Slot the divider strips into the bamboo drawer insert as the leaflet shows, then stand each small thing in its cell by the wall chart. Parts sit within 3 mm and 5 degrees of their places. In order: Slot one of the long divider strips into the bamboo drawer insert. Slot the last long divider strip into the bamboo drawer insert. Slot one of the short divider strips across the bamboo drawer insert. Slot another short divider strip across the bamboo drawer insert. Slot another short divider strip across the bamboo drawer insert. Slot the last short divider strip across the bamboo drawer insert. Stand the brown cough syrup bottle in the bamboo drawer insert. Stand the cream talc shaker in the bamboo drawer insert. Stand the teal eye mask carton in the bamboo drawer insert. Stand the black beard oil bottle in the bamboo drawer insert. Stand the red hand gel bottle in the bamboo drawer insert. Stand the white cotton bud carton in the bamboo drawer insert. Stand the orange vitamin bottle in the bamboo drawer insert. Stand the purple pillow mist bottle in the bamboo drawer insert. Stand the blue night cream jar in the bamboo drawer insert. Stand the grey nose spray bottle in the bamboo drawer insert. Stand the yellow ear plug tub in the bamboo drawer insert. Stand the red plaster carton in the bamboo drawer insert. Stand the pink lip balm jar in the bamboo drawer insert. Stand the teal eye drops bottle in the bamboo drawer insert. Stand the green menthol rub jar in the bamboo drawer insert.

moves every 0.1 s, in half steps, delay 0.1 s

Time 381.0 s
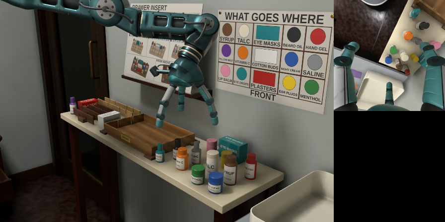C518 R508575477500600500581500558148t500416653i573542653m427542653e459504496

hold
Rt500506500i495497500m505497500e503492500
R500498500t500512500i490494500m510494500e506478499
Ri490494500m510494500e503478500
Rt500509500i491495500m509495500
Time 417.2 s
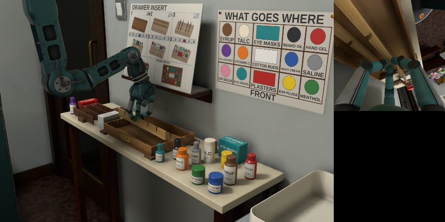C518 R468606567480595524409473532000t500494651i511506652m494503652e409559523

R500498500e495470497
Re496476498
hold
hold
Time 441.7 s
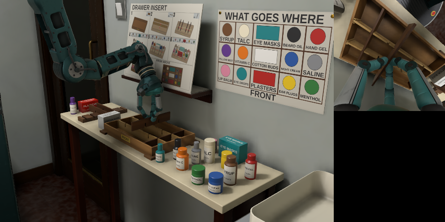C518 R481604560499600501431499573000t500488653i506503651m494503651e418551531

R506504497i478486482m522486482
Ri478486482m522486482
Ri478486482m522485482
R500500500i478486482m522485482
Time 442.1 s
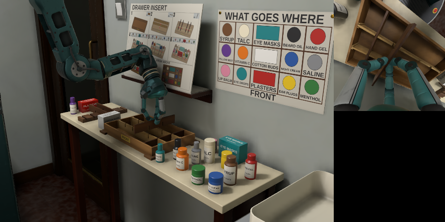C518 R484605558500600500436500577000t500488653i506503651m494503651e420550532

Ri478486482m522485482
Ri478486482m522485482
Ri478485482m522485482
Ri478485482m522485482
Ri478485482m522485482
Ri478485482m522485482
R500508500500500496500i478485482m522485482
R500514500500500491500i478485482m522485482
R498516499502500492500i478485482m522485482
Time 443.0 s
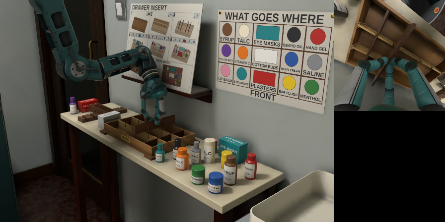C518 R484607558502600500436501577000t500488653i506503651m494503651e419550532

R498512499i478485482m522485482
R497508496i478485482m522485482
R499506497i478485482m522485482
R500510500496500503500i478485482m522485482
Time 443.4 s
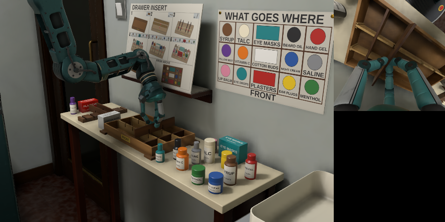C518 R484609557505600501436502577000t500488653i506503651m494503651e418551530

R502514501495500504500i478485482m522485482
R504516502497500505500i479485482m522485482
R502518501498500504500i479485482m522485482
R501518503i479485482m522485482
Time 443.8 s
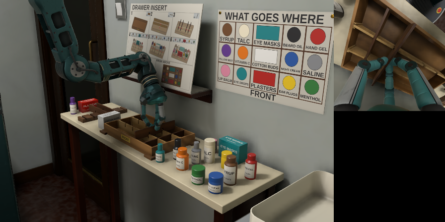C518 R484612557502600498436502577000t500488653i506503651m494503651e419550532

R499516502i479485482m522485482
R500510500i479485482m522485482
Ri479485482m521485482
Rt500525485i479485482m521485482
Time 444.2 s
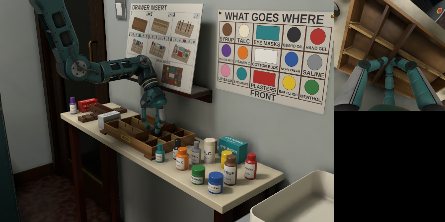C518 R484615557501600498436503577000t500488653i506503651m494503651e420550532

Ri479485482m521485482
Ri479485483m521485483
Ri479485483m521485483
Ri479485482m521485482
Ri479485482m521485482
Ri479485483m521485483
R500508500i479485483m521485483
R500516500i479485483m521485483
R500516500i479485483m521484483
R500512500i479485483m521484483
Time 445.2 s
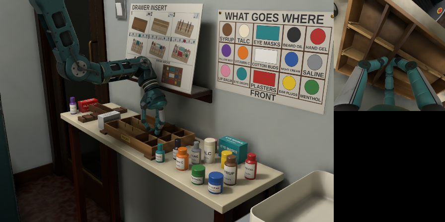C518 R484616557501600498436502577000t500488653i506503651m494503651e420550532

Ri479485483m521484483
Ri479485483m521484483
Ri479485483m521484483
R500500500i479485483m521484483
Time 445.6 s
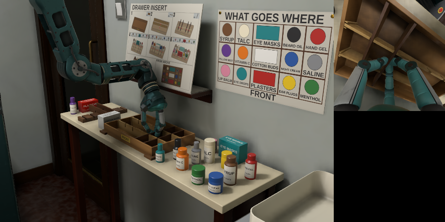C518 R484618557502600498436502577000t500488653i506503651m494503651e420550532

Rt500519490i484488488m516488488
R501500498t500507497i494496496m506496496
Rt500499500i501500500m499500500
R501498498t500499500
Rt500498500i501501500m499501500
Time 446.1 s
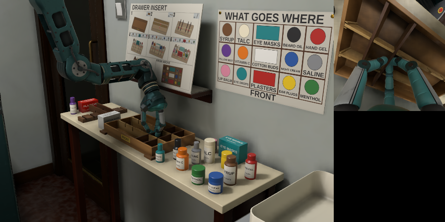C518 R484618557502600498436502577004t500486653i507504652m493504652e420550532

Rt500498499i502501499m498501499
R501496498t500497499i503502499m497502499
R501478498t500497499i504502499m496502499
R500460500t500499500m497502500
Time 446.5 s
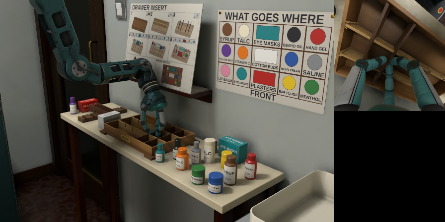C518 R484617557502600498436502577010t500483653i510506651m490506651e420550532

R492460507500494500500t500498500i507504501m493504501
R480470517500488500500t500499500i505503501m495503501
R465482531500478500500i504502501m496502501
R454490544500470500500
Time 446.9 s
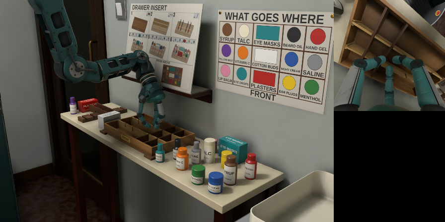C518 R482609559502600498432503573020t500481652i516509652m485509652e418551531

R446494551502464501500
R444496554502462501500
R445498557502462501500
R446498560500462500500
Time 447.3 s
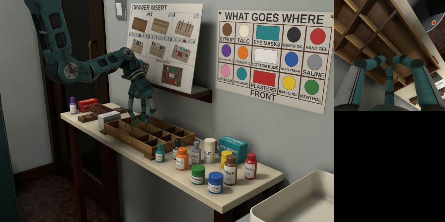C518 R471608570502600499415503553021t500481652i516509652m484509652e412552530

R448496565502462501500
R447496567501464503500
R448496568501464503500
R447494570499462502500
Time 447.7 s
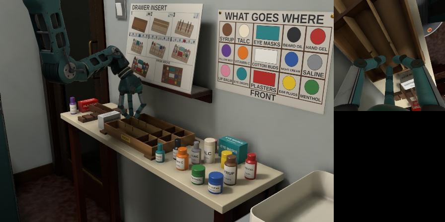C518 R459608583502600499404502529021t500481652i516509652m484509652e409552530

R447492570499462502500
R446492569501462503500
R445492566501464503500
R446494564501464503500
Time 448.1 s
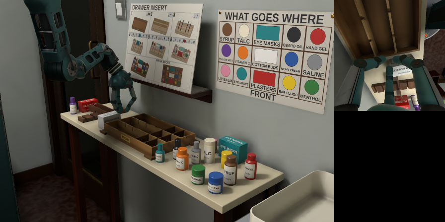C518 R448606597501600499400501501021t500481652i516509652m484509652e409551535

R446494564501462503500
R444494563501462503500
R442492562502462501500
R443494560502464501500
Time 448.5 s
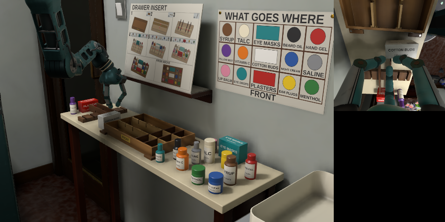C518 R438605609501600499402500478021t500481652i516509652m484509652e407550541

R444496559501464503500
R444498559501462503500
R446502555502464501500
R451508551502468501500
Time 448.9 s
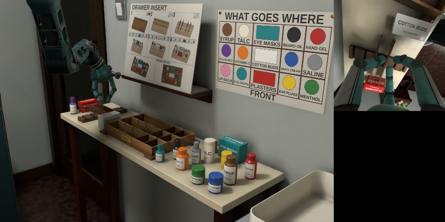C518 R424604623500600499414500450021t500481652i516509652m484509652e405548548

R464518538502476501500
R476522524502484501500
R488518510
hold
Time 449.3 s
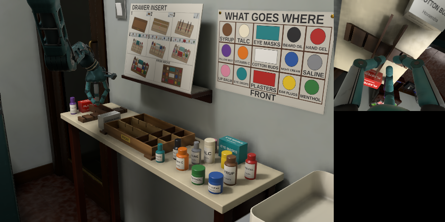C518 R417608630500600500422500437021t500481652i516509652m484509652e403546553

R500500500500500500500
hold
hold
R503522499
R504542497
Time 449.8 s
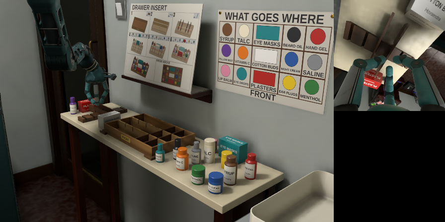C518 R417608630500600500423500437021t500481652i516509652m484509652e403546553

R504544497
R503532499
R500518500
hold
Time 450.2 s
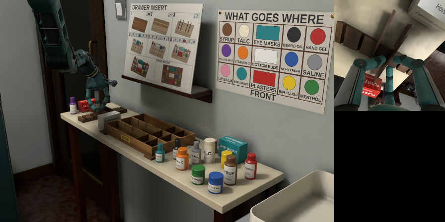C518 R417616630500600499423500437021t500481652i516509652m484509652e403546554

hold
Rt500503500i499499500m502499500
Rt500505500i497498500m504498500
hold
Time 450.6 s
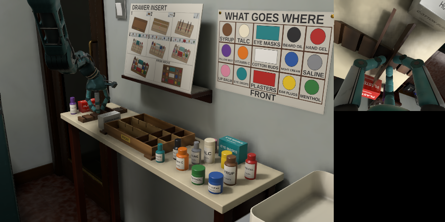C518 R417617630500600500423500437019t500482652i516509652m485509652e403546554

Rt500505500i497498500m504498500
Rt500505500i497498500m504498500
Rt500505500i497498500m504498500
Rt500499500i496498500m499500500
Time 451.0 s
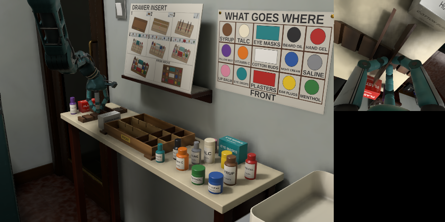C518 R417617630500600500423500437010t500488653i512507652m488507653e403546554

Rt500499499i496498500
Ri495497500
Rt500508497i495497497m507496497
Rt500516492i487492490m517490490
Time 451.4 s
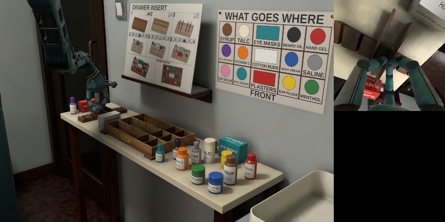C518 R417617630500600500423500437009t500486653i509505653m488507652e403546554

Rt500523488i479488483m525485483
Rt500523486i478487482
Rt500524486i481488485m519488486
R500496500t500523487i479488484m521488484
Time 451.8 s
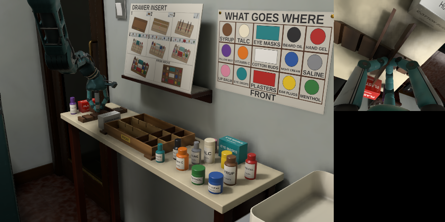C518 R417617630500600500423500437001t500488652i506504650m494504650e403546554

R500482500
R501462498
R504446497500504500500
R507440495500512500500
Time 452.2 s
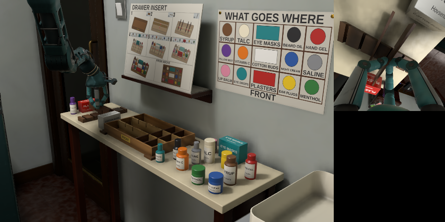C518 R417612629500600500422500437001t500488653i506503650m494503650e403546553

R511450492500522500500
R515466488500528500500
R520480483498532499500
R524490481498536499500
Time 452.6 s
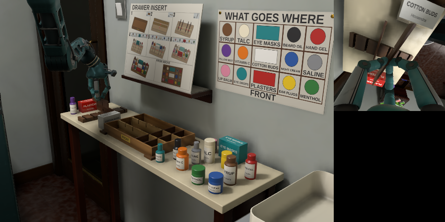C518 R420602627500600500413500450001t500488653i506503650m494503650e404546552

R526496476500538500500
R532498469500538500500
R536500462500538500500
R539500460498536499500
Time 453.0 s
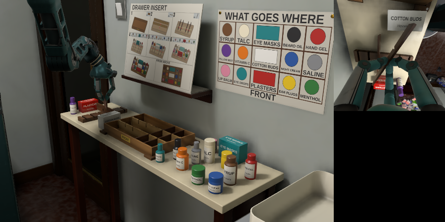C518 R426601622500600500403500476001t500488653i506503650m494503650e405546552

R543500453498536499500
R545498449500538500500
R548500444500538500500
R549500442500536500500
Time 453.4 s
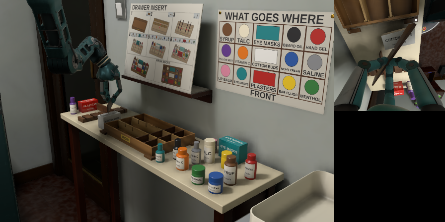C518 R435601612500600500400500503001t500488653i506503650m494503650e407548548

R549502438500536500500
R550502436500538500500
R550502436498538499500
R548502439498538499500
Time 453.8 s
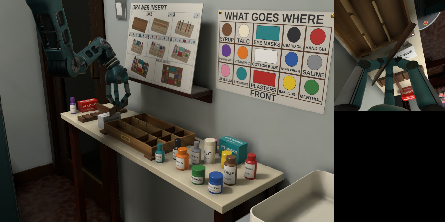C518 R446602599500600501404499529001t500488653i506503650m494503650e409550541

R547504441500538500500
R550502445500536500500
R550502447498536499500
R550502452498538499500
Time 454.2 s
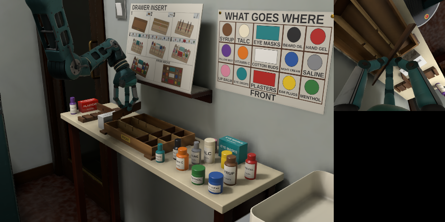C518 R456602587500600501416499553001t500488653i506503650m494503650e412551537

R547502457497536501500
R544506464497534501500
R535512473498526499500
R524518481498518499500
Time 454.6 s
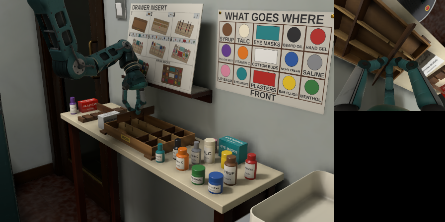C518 R466603579499600500432499573001t500488653i506503650m494503650e416550538

R512512490
hold
hold
hold
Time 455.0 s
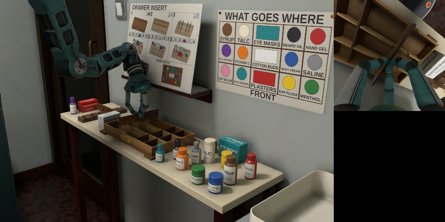C518 R468605577500600500436500577001t500488653i506503650m494503650e417550538

hold
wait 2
R500508500501500494500
R500514500504500488500
R498516499503500490500
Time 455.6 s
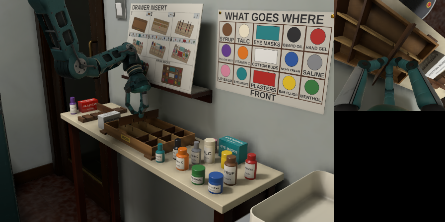C518 R468606577501600500436501577001t500488653i506503650m494503650e417550538

R498512499
R498508499
R498506499
R500508500498500504500
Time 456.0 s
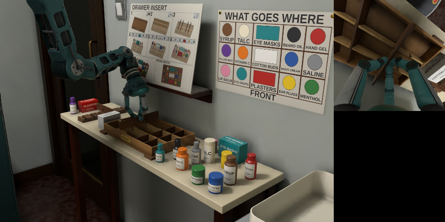C518 R468609577505600501436503577001t500488653i506503650m494503650e415550536

R502514501495500504500
R504518502495500504500
R502520501
R500518500
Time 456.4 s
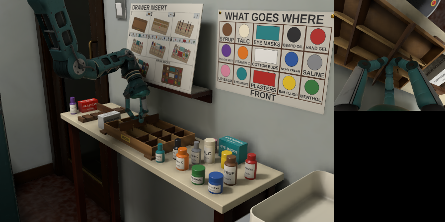C518 R468611577503600499436503577001t500488653i506503650m494503650e416550538

R500514500
R500508500
hold
hold
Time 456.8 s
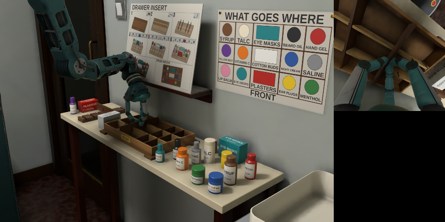C518 R468614577503600499436503577001t500488653i506503650m494503650e417550538

hold
R500500500
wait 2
R500508500
R500516500
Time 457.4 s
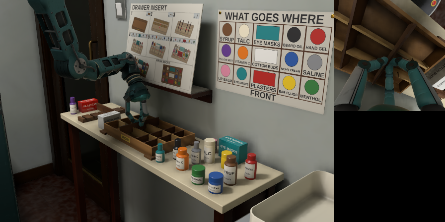C518 R468614577503600499436503577001t500488653i506503650m494503650e417550538

R500518500
R501512498
R501506498
hold
